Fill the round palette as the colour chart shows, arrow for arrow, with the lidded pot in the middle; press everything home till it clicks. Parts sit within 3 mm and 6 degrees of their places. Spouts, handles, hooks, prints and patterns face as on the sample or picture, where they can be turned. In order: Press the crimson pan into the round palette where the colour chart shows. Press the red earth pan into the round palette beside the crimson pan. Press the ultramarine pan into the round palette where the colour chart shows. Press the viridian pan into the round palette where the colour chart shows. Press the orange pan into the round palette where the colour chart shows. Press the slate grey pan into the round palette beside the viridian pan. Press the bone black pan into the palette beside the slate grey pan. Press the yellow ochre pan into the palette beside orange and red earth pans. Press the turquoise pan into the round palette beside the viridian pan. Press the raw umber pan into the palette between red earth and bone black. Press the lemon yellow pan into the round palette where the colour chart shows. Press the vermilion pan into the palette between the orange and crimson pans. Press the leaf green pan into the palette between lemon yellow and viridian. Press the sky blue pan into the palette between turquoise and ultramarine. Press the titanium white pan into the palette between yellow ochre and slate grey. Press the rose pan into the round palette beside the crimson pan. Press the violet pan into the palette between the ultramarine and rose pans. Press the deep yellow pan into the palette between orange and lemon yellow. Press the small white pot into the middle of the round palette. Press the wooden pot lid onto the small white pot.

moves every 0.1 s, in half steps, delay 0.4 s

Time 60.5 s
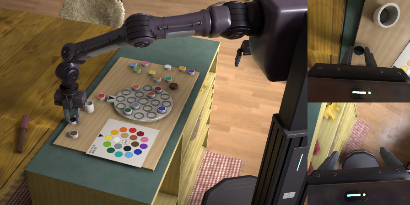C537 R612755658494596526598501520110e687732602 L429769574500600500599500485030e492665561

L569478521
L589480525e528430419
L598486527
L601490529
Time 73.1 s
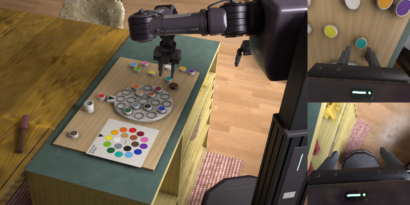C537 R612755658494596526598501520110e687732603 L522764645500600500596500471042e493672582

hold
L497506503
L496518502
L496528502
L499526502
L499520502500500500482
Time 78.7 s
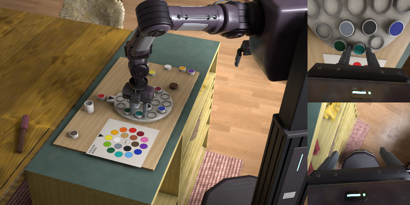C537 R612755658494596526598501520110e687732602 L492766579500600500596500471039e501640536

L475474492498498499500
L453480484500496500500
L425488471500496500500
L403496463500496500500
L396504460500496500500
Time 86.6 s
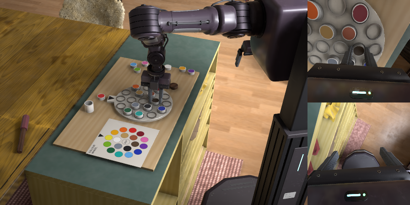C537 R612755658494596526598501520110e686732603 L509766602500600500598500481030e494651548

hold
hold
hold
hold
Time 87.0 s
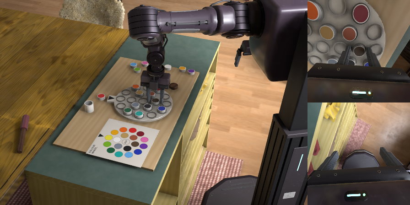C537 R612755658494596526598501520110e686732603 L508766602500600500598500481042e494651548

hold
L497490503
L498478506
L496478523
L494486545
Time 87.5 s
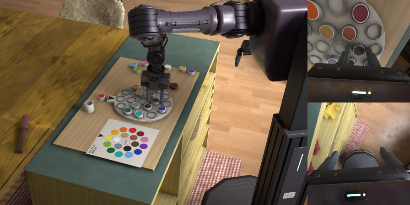C537 R612755658494596526598501520110e687732602 L508766602500600500598500481042e495651548

L492494572
L493500590
L492504597
L492506597
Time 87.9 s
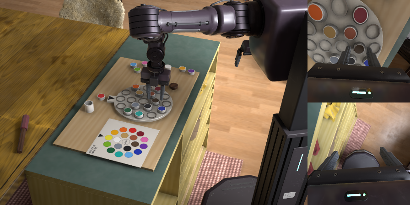C537 R612755658494596526598501520110e687732602 L508762604500600500598500481042e495651547

L493510596
L495512597
L493514599
L493514596e511522571
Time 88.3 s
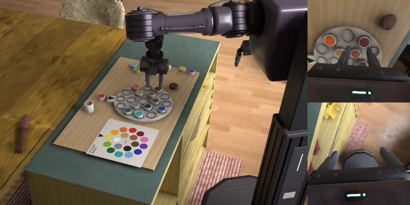C537 R612755658494596526598501520110e687732603 L507760624501600500598499481042e491662564

L493514580
L493512565
L495510543
L495508527
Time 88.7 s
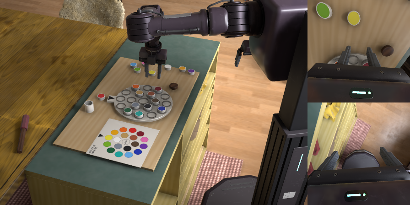C537 R612755658494596526598501520110e687732602 L506762645501600500598499481042e493671582

L497506513
hold
hold
L497518503
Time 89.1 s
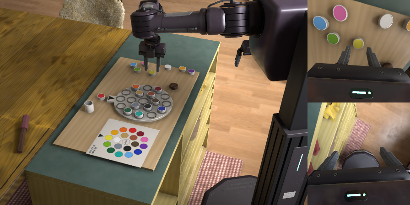C537 R612755658494596526598501520110e687732603 L505764657501600500598499481042e495674590

L498530506
L499528504
L497520503500500500482
L497514503
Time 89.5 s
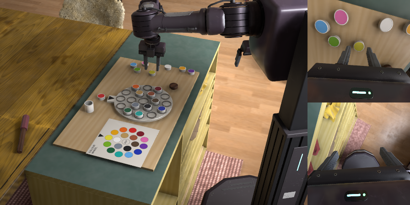C537 R612755658494596526598501520110e687732603 L505764658500600500598500481042e496674591

L497510503
hold
hold
hold
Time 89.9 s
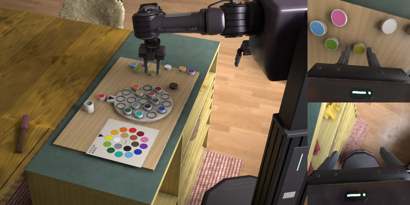C537 R612755658494596526598501520110e687732603 L505769659500600500598500481042e496676592

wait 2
L497506503500500500490
L496504502
L496492502
L496480499
L486476483
L473478464
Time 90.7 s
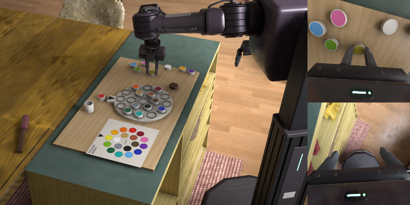C537 R612755658494596526598501520110e687732603 L505769659500600500598500481029e496676592

L458480441
L445484425
L443488419
L443494419
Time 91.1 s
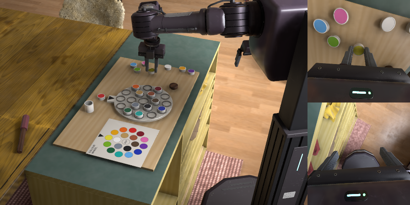C537 R612755658494596526598501520110e687732603 L503764655500600500598500481029e494673587

L443498419
L441502417
L441506417
L444510420
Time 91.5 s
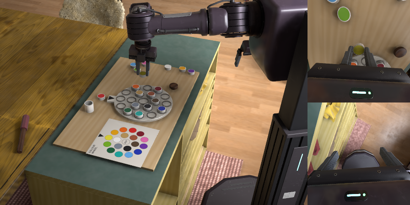C537 R612755658494596526598501520110e687732603 L494760640500600500598500481029e491667574

L451514431
L460516445
L471516466
L481516482
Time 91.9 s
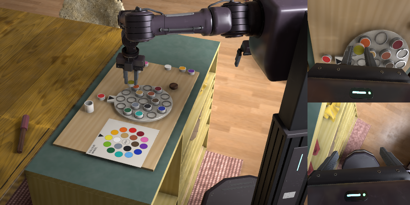C537 R612755658494596526598501520110e687732602 L482759621500600500598500481030e492659559

L490512494
L494506498
hold
hold
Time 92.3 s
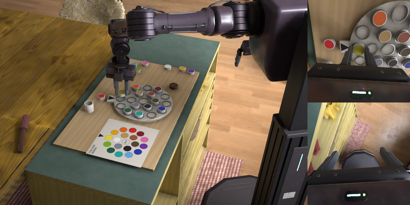C537 R612755658494596526598501520110e687732602 L473762608500600500598500481030e493655552

hold
hold
L496504505
hold
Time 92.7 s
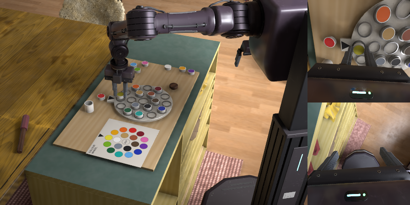C537 R612755658494596526598501520110e687732602 L473763607500600500598500481030e493654552

L496504505
hold
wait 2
L497510500
L496516499
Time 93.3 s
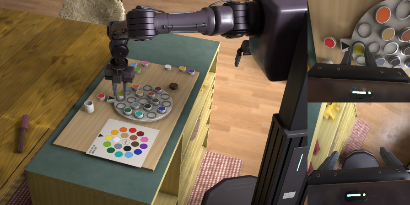C537 R612755658494596526598501520110e687732602 L473763608500600500598500481030e493655552

L496518499
L497518500
L496520502
L496524502
L497526503
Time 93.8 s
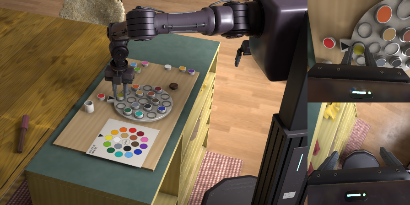C537 R612755658494596526598501520110e687732602 L473764607500600500598500481030e493655553

hold
L497520503
L496512502498500499512
L496508502
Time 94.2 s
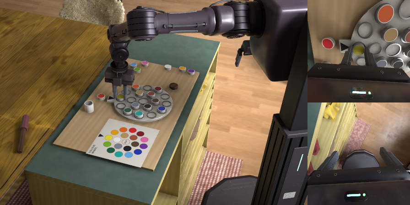C537 R613755658493596526598501520110e687732602 L473766607500600500598500481030e493656553

L497506503
hold
hold
L497502500
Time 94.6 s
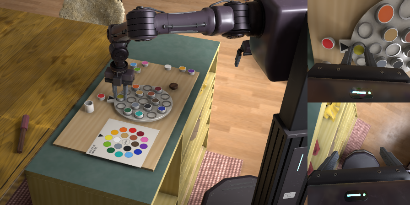C537 R612755658494596526598501520110e686732603 L473766607500600500598500481030e493656553

hold
hold
hold
L495490503
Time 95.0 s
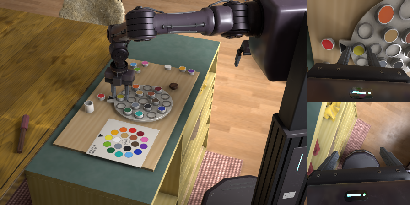C537 R612755658494596526598501520110e687732602 L473766607500600500598500481042e493656553

L495476503500498500500
L489476504500486500500
L482482506500472500500
L471488510500466500500
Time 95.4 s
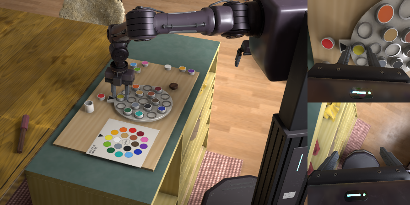C537 R612755658494596526598501520110e687732602 L473765607500600500598500481042e493655553

L464496512500466500500
L461504512498466499500
L463508513500466500500
L461512512500466500500
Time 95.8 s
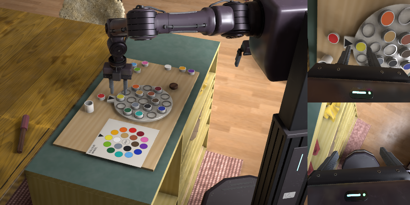C537 R612755658494596526598501520110e687732602 L471759608500600500600500495042e493654552

L461516512500466500500
L461518512500468500500
L461518512500468500500
L467516512500466500500
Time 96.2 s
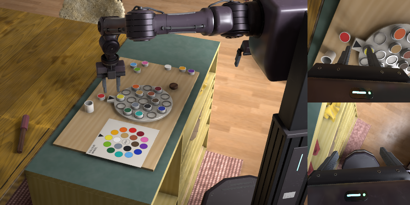C537 R612755658494596526598501520110e687732602 L462760610500600500597500525042e492658556

L474516509499468502500
L479512506499476502500
L485508506500484500500
hold
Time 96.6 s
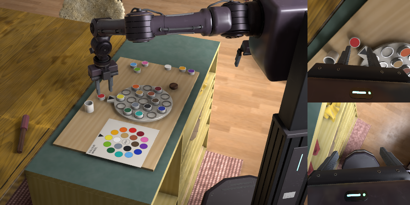C537 R612755658494596526598501520110e687732602 L455763612500600500587499549042e491662562

L495506503500498500500
hold
hold
L493516502
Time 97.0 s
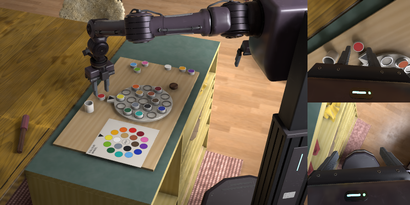C537 R612755658494596526598501520110e687732602 L453764613500600500580500560042e491663564

L493528502
L493528502
L493520502500500500482
L495514503
L496510502
